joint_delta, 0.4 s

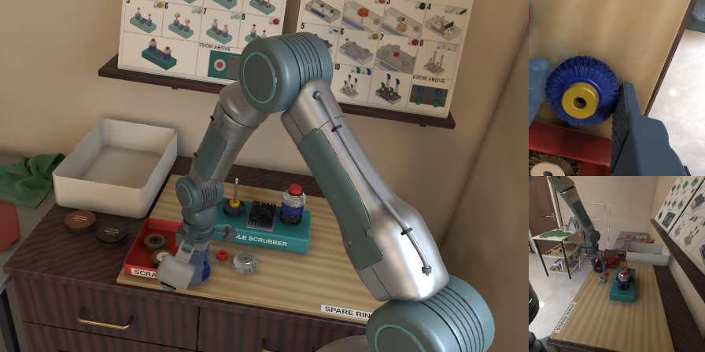R joints -42 48 107 0 25 -42, 426 349 26, 1 0 -100, -99 11 -1, 56. Torso joints 330. Camera -409 270 855, 84 -5 -54, 1 -99 11

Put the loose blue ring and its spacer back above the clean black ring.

R501481505501514498490
